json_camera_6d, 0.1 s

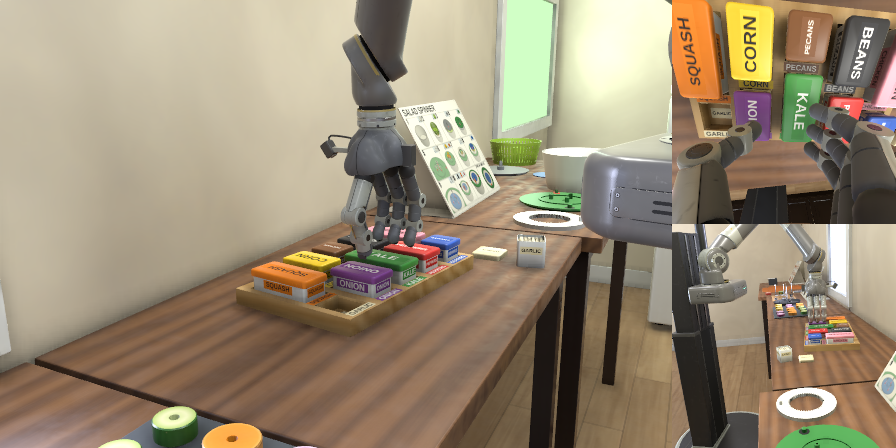R 70 21 1015, 4 96 28, 60 -25 76, 61, tips 0 -42 175, 30 41 178, 0 41 178, -30 41 178. Base. Camera 1220, -2 -97 -24
{"arm": {"position": [0.070, 0.021, 1.015], "rotation": [-0.798, -0.134, 0.588, 0.602, -0.245, 0.760], "gripper": 0.061, "thumb": [0.000, -0.042, 0.175], "index": [0.030, 0.041, 0.178], "middle": [0.000, 0.041, 0.178], "ring": [-0.030, 0.041, 0.178]}, "base": [0.000, 0.000, 0.000]}

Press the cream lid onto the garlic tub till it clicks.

{"arm": {"position": [0.107, 0.013, 1.045], "rotation": [-0.803, -0.123, 0.584, 0.594, -0.247, 0.765], "gripper": 0.061, "thumb": [0.000, -0.044, 0.176], "index": [0.030, 0.041, 0.178], "middle": [0.000, 0.041, 0.178], "ring": [-0.030, 0.041, 0.178]}, "base": [0.000, 0.000, 0.000]}
